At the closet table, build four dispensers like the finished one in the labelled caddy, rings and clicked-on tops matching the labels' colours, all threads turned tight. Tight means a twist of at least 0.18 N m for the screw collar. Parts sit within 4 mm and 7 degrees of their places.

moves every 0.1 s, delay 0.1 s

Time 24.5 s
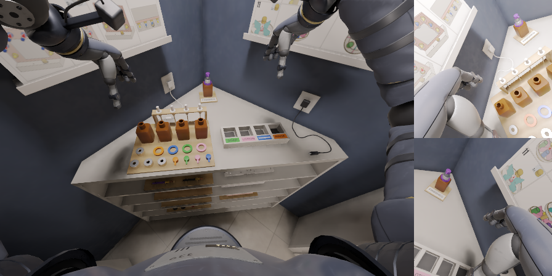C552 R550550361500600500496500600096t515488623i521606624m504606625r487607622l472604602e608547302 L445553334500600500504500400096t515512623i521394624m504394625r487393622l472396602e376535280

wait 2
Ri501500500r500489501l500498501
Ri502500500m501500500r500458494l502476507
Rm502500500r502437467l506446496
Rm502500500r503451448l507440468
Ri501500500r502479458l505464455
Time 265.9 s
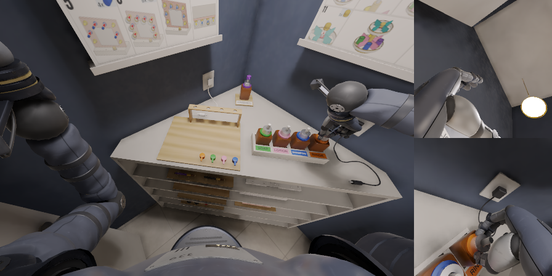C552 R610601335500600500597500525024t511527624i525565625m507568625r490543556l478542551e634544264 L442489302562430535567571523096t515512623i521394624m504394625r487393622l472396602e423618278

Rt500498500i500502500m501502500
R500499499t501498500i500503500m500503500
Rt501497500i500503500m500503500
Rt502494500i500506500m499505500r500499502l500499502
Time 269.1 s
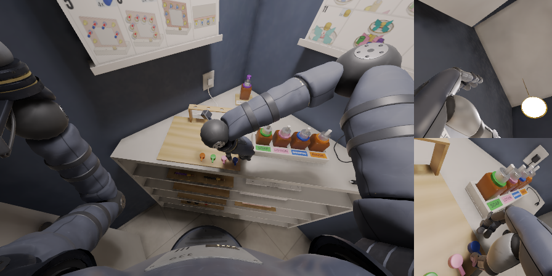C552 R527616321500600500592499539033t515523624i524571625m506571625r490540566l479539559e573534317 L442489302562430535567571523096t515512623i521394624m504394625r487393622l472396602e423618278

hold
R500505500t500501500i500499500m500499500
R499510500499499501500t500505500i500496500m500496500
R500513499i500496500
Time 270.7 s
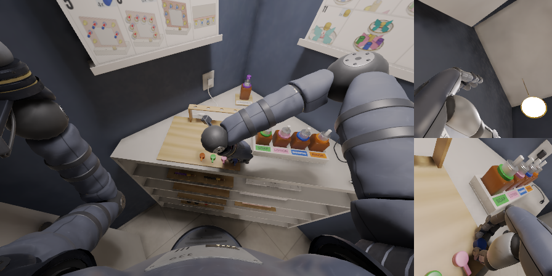C552 R527622321500600500592500539014t516532624i524560625m506563625r490540563l479539557e573537318 L442489302562430535567571523096t515512623i521394624m504394625r487393622l472396602e423618278

R500492500r500500497l501501498
R501483500i499494498l500500498
R505470501m499493497r500500497l500500498e510477493
R511459503e515462486
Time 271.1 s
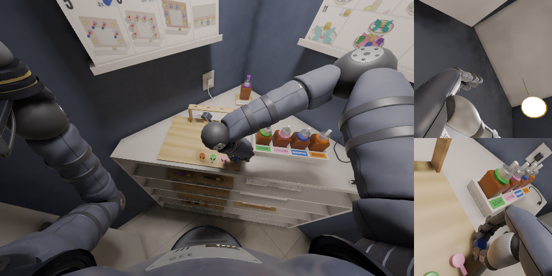C552 R528615321500600500592500539013t515532624i523559625m506562625r490540560l479540554e575532317 L442489302562430535567571523096t515512623i521394624m504394625r487393622l472396602e423618278

R521456506t501511497i500496499r500501497l500501498e524457479
R530459507e535466475
R539466509
R544474511500499500500r500501499l500501498
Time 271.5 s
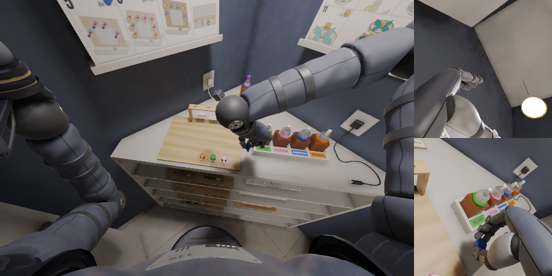C552 R540597325499600500592500539013t515532624i524559625m506562625r490541558l478541552e589518307 L442489302562430535567571523096t515512623i521394624m504394625r487393622l472396602e423618278

R548481512t501512497
R550486513500499499500t501513496i499495498m500493497r500501499
R550490513t501515495i498494498m500492497r500501499e543506467
R550492513500499500500e539508465
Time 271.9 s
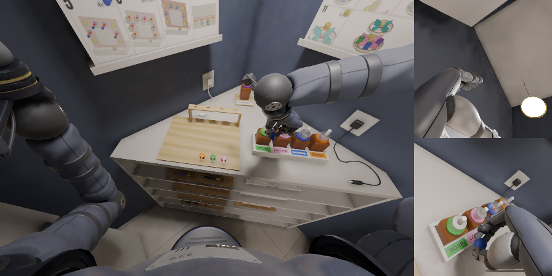C552 R561591330500600500591501541013t516533624i524559625m506562625r490542556l478541551e609519293 L442489302562430535567571523096t515512623i521394624m504394625r487393622l472396602e423618278

R551493513r499501499e538516465
R551493513
R549495513500499499500
R545497512
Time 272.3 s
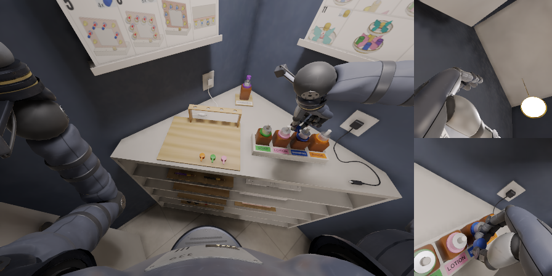C552 R582588335499600499591501542013t516533624i523559625m506562625r489543556l478542551e624526278 L442489302562430535567571523096t515512623i521394624m504394625r487393622l472396602e423618278

R533501508
R520503505
R509503503
hold
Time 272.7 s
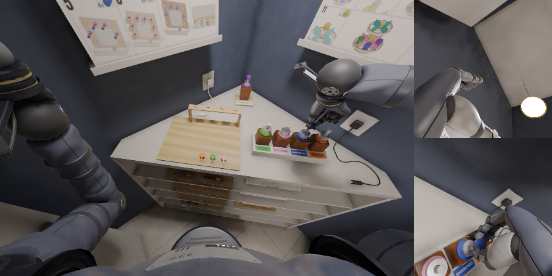C552 R593589338499600499591501542012t516534624i523558625m506563625r489543556l478542551e628531272 L442489302562430535567571523096t515512623i521394624m504394625r487393622l472396602e423618278

Rt499513496m500491496
Rt499509497i500497499m500493497
hold
hold
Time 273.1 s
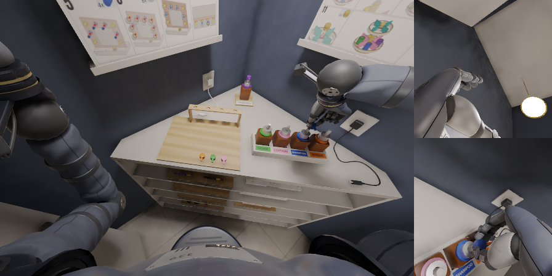C552 R593589338500600499591501542012t515533624i524558625m506563625r489543556l478542551e628531272 L442489302562430535567571523096t515512623i521394624m504394625r487393622l472396602e423618278

R499501500500501500500i499498499
R498502499500503500500
R498503499500505500500
R498505500500505500500
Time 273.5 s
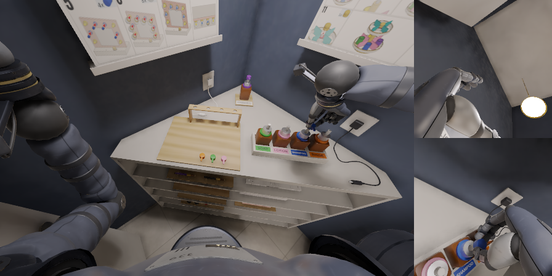C552 R592590338500600500592500539012t515533624i523558625m506563625r489543556l478542551e627530273 L442489302562430535567571523096t515512623i521394624m504394625r487393622l472396602e423618278

R498506500
R499506500
R500504499
hold
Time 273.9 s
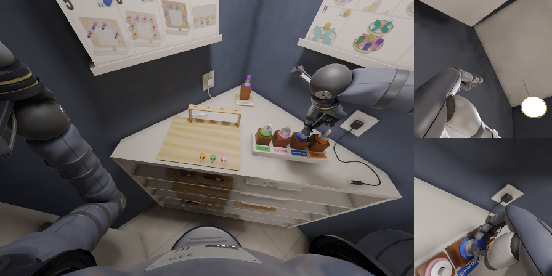C552 R592592338500600499593500536012t515533624i523558625m506563625r489543556l478542551e627531275 L442489302562430535567571523096t515512623i521394624m504394625r487393622l472396602e423618278

hold
hold
R500501500t500505499i500499500m500496499
Rt500499500i500499500m500499500
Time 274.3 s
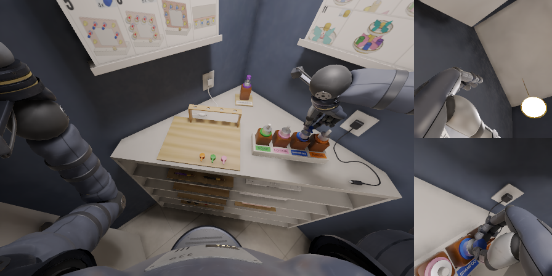C552 R592592338500600500593500536013t515533624i523558625m506563625r489543556l478542551e627531275 L442489302562430535567571523096t515512623i521394624m504394625r487393622l472396602e423618278

R500501500t500499500i500502500m500501500
Rt500498500i500503500m500503500
Rt500497500i500505500m500504500
Rt500492500i500510500m500508500r500499502l500499501
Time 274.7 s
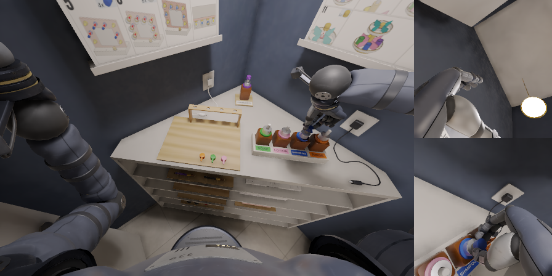C552 R592592338500600499593500536019t515530624i523561625m506566625r489543556l478542551e627531275 L442489302562430535567571523096t515512623i521394624m504394625r487393622l472396602e423618278

Rm500505500r501497503l501498505
Rr500498506l500499504
R500499500r500499504l501498504
R500494500i500501501l501499504
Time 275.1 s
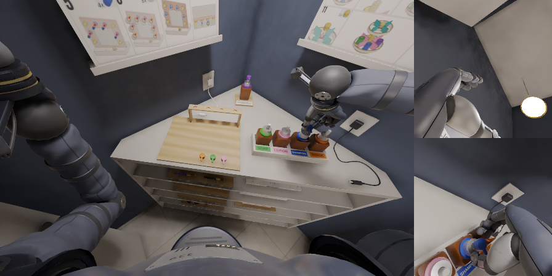C552 R592592338500600499593500537032t515523624i523570625m506571626r490540561l478539555e627531275 L442489302562430535567571523096t515512623i521394624m504394625r487393622l472396602e423618278

R500488500t500505500i500497501m500495500r500500505l501500504
R503490499t500509500i500490500
R506495499t500505500i500494500m500495500l500500502
R505498499t500504500i500494500m500495500
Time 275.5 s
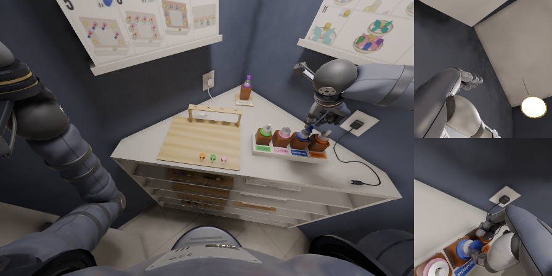C552 R593589338500600499593500537020t515530624i523563626m506566626r490540566l479539559e628530273 L442489302562430535567571523096t515512623i521394624m504394625r487393622l472396602e423618278

Rt500503500m500495500
hold
Rt500504499i500496499m500498499l501500499
Rt500502500i500495500m500496500l501500500
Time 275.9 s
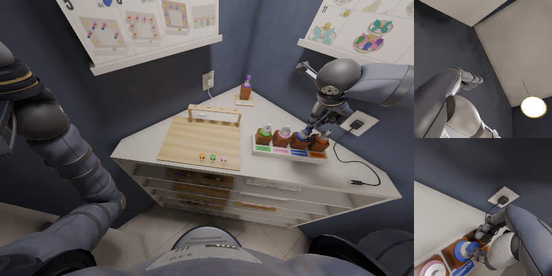C552 R594589337500600499593500536012t515533624i524559626m506561625r490540566l479539560e628531273 L442489302562430535567571523096t515512623i521394624m504394625r487393622l472396602e423618278

Rt500503500i500494500m500495500
Rt500503500i500495500
Rt500504501i500494500m500495500
Rt500504500m500495500
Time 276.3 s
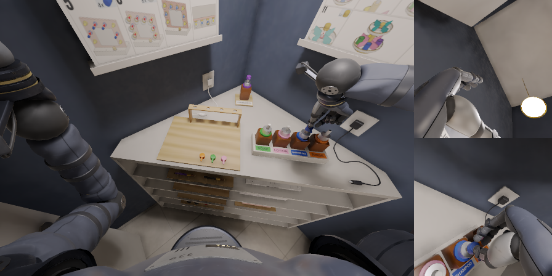C552 R594589337500600499593500536003t515536624i524553626m506555625r490540566l479539560e628531273 L442489302562430535567571523096t515512623i521394624m504394625r487393622l472396602e423618278

Rt500505500m500495500
Rt500505500m500499500
Rt500506498i499497498m500498498r500500499l500500499
R500502500t501512495i498494497m500495497r500500497l500500497
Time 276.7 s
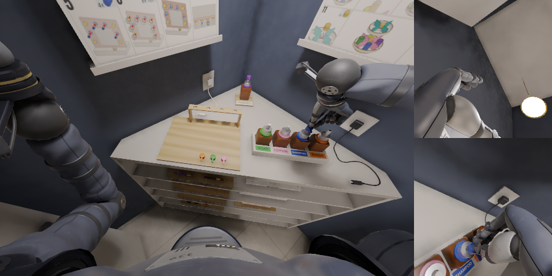C552 R594589337500600499593500536000t515541625i524550626m506552625r490540566l479539560e628531273 L442489302562430535567571523096t515512623i521394624m504394625r487393622l472396602e423618278

R500504500m500494498l501500497
R500506500t500503499i500498499m500498500r500500497l501500497
R500508500m500499500r500500497l501500497
R500511500t501507498i499495499m500497499l500501498
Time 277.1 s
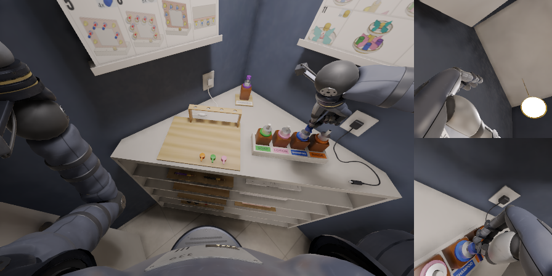C552 R594590338500600500593500537000t515543623i524551625m506550625r490540562l479539556e628531274 L442489302562430535567571523096t515512623i521394624m504394625r487393622l472396602e423618278

R501514500t502513495i497493497m499494497r500501498l500501498
Rt502513495i497492497r500501498l500501498
Rr500501497
R502513500i498490496l500501498
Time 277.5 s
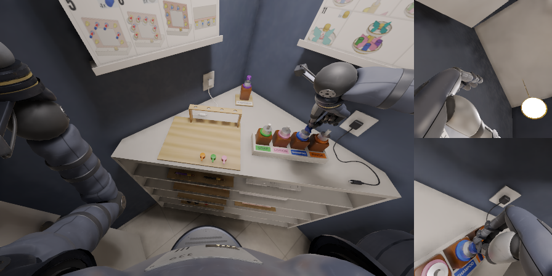C552 R594590338500600501593500537000t515544623i523550625m505550624r490541559l479540553e629531274 L442490302562430535567570524096t515512623i521394624m504394625r487393622l472396602e424618278

Ri498493497r500501498
R502512500
R502505500t501504498i499500499m500501499r500500501l500500501e499497500
R501497500t501490501i502511500m501512501l500500503
R494487498t500480502i501517501m501520502r500499506l501498507
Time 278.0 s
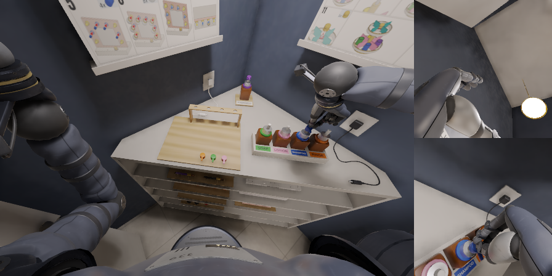C552 R593590338500600500593500537000t515544623i524551625m505551624r490541558l478541553e628530273 L442489302562430535567571523096t515512623i521394624m504394625r487393622l472396602e423618278

R483479496t500480502i501517501m501518502
R466486492i499511500l500499504
R453499491501499500500m500503500r500500502
R448510491500499500500r500500502l500500501e472483533
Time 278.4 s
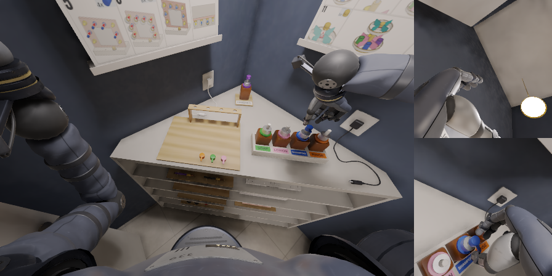C552 R583584336500600500593500537031t515524625i524569626m506571626r490540564l479539559e622525280 L442489302562430535567571524096t515512623i521394624m504394625r487393622l472396602e423618278

R449516491500499500500e467485536
R450519490500499500500r500500502e464490537
R450520489e461496537
R450520490499499500500e458499536
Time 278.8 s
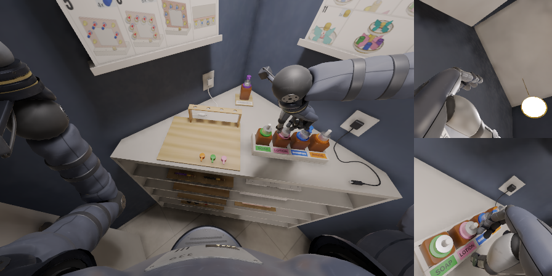C552 R561591331500600500592500538033t515523625i524570625m506571626r490540566l479539560e606520296 L442489302562430535567571523096t515512623i521394624m504394625r487393622l472396602e423618278

R450521490e454502535
R451521490500499501500e453504531
R451521490
R451522490500498501500
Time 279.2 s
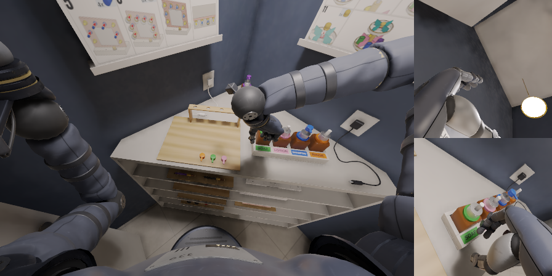C552 R540600327500600500592500539033t515523625i524570625m506571626r490540566l479539560e586522310 L442489302562430535567571523096t515512623i521394624m504394625r487393622l472396602e423618278

R453524491
R459524492
R468524494
R479521496
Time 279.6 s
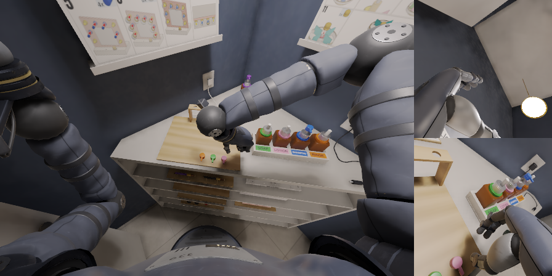C552 R521610323500600500591500540033t515523625i524570625m506571626r490540566l479539560e567529317 L442489302562430535567571523096t515512623i521394624m504394625r487393622l472396602e423618278

R489517497500499500500
R496510499
hold
hold
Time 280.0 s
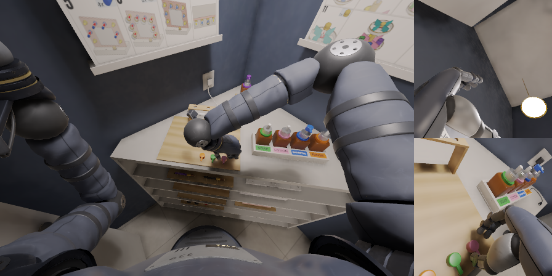C552 R516616322500600500591500541033t515523625i524570625m506571626r490540566l479539560e562532319 L442489302562430535567571523096t515512623i521394624m504394625r487393622l472396602e423618278

hold
R500505500t500506500i500495500m500494500
R499510500
R499513500t500506500i500494500m500494500
R500512500t500505500i500494500m500494500
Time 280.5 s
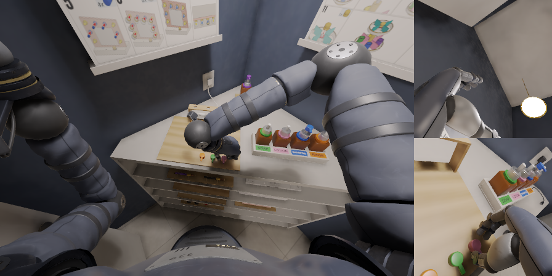C552 R516619322500600500591500541023t515528625i524566626m506566626r490540566l479539560e561535319 L442489302562430535567571523096t515512623i521394624m504394625r487393622l472396602e423618278

R500508500t500505500i500494500m500494500
Rt500505500i500494500m500494500
R500500500500500501500t500503499i500498500m500498499
Rt501510497i499497498m500496497r500500498l500500499
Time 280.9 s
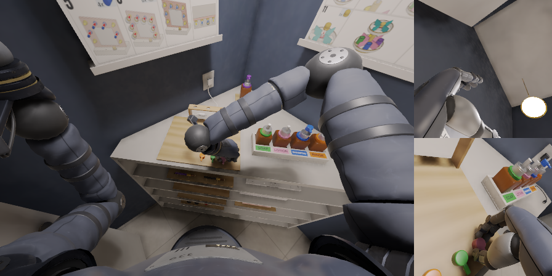C552 R516622323500600500591500541015t515530625i524560626m506561627r490540566l479539560e561536320 L442489302562430535567571523096t515512623i521394624m504394625r487393622l472396602e423618278

Rt501516494i498494497m500493496r500500497l501500497
Rt502517494i498493497m500492496
Rt501516495r500500497l501501497
Rr500500497
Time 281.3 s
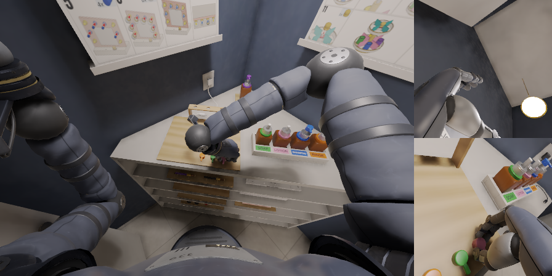C552 R516622323500600500591500541014t515532624i523561625m507561625r491540563l479539557e561536320 L442489302562430535567571523096t515512623i521394624m504394625r487393622l472396602e423618278

Rm499492497l500500498
Ri499493498r500500497l500500498
R500498500
R500491500r499500497l500501498
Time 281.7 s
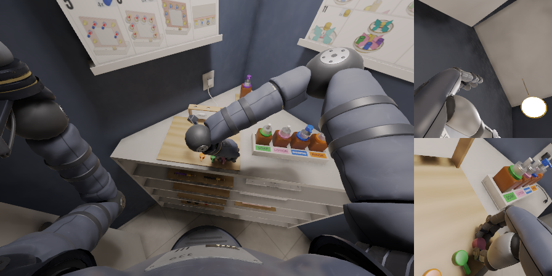C552 R516621323500600500591500541014t515532624i523561625m506561625r491540560l479540554e562536320 L442489302562430535567571523096t515512623i521394624m504394625r487393622l472396602e423618278

R502482500
R507467501
R513455503t501515495r500501499l500501498e517461487
R523453506e524454481
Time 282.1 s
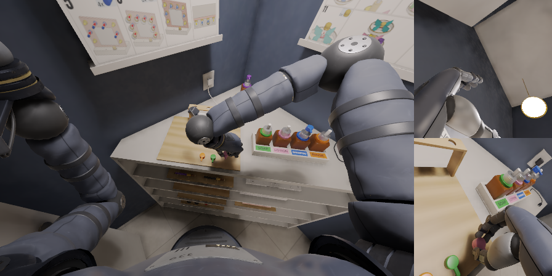C552 R519609323499600500591500541014t515532624i524561625m506561625r490540558l478541552e567526316 L442489302562430535567571523096t515512623i521394624m504394625r487393622l472396602e423618278

R532458509e536463478
R542466512r500501499
R548475515
R552483516
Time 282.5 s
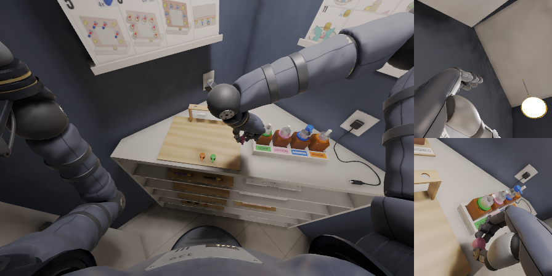C552 R536593328499600500591501541014t515532624i524561625m506561625r490541556l478542551e585515307 L442489302562430535567571523096t515512623i521394624m504394625r487393622l472396602e423618278

R553488516500499499500r500502499
R553490515e546503471
R553491516e544504469
R551493516e541509470
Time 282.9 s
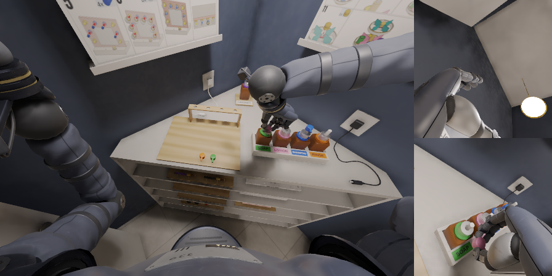C552 R558589335499600500591501542013t515533624i524561625m506560625r490543556l478542551e606516294 L442489302562430535567571523096t515512623i521394624m504394625r487393622l472396602e423618278

R548496515e535516474
R537500511
R523503507
R509503503
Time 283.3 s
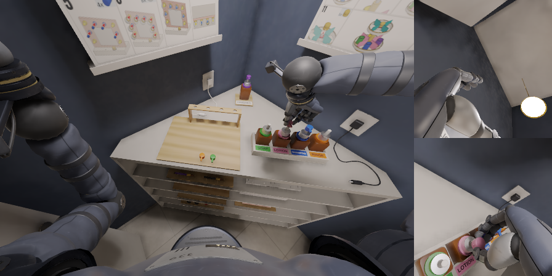C552 R574588340499600500591501542013t515533624i524561625m506560625r490543556l478542551e616522286 L442489302562430535567571523096t515512623i521394624m504394625r487393622l472396602e422618278

hold
hold
R500500500
hold
R500501499500502500500
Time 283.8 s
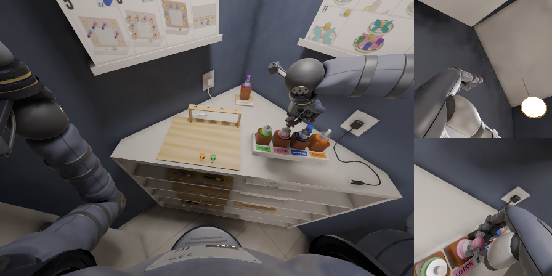C552 R575589340500600500591500542013t515533624i524561625m506560625r490543556l478542551e617522285 L442489302562430535567571523096t515512623i521394624m504394625r487393622l472396602e423618278

R500502499500504500500
R500503499500506500500
R500505499500506500500
R500507499
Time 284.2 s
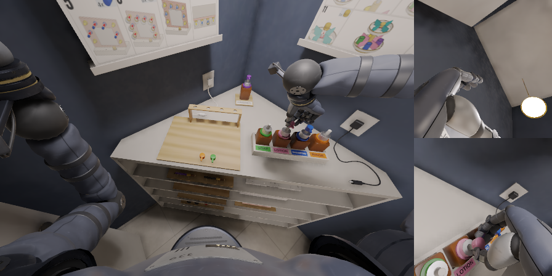C552 R575590340500600500594500535013t515533624i524561625m506560625r490543556l478542551e616523287 L442489302562430535567571523096t515512623i521394624m504394625r487393622l472396602e423618278

R500508499t500514496i499492497
R500506499
R500502500
hold
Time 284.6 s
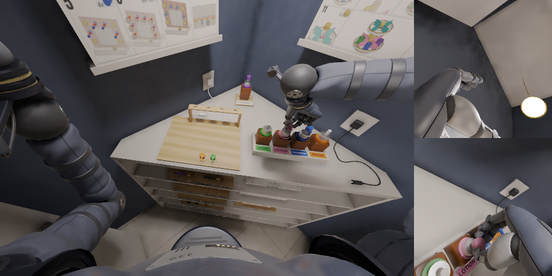C552 R575592340500600500594500535013t515532624i524560625m506560625r490543556l478542551e616523288 L442489302562430535567571523096t515512623i521394624m504394625r487393622l472396602e423618278

hold
R500502500t500511497i499495499m500495498
Rt500504499i500498499m500498499
Rt500499500i500501500m500501500
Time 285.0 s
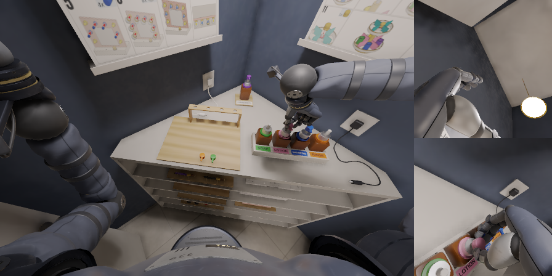C552 R575592340500600500594500535014t515532624i524561625m506560625r490543556l478542551e616523288 L442489302562430535567571523096t515512623i521394624m504394625r487393622l472396602e423618278

Rt500498500i500502500m500502500
R500502500t500497500i500503500m500503500
Rt500496500i500504500m500504500
Rt500493500i500508500m500509500r500498504l500499504
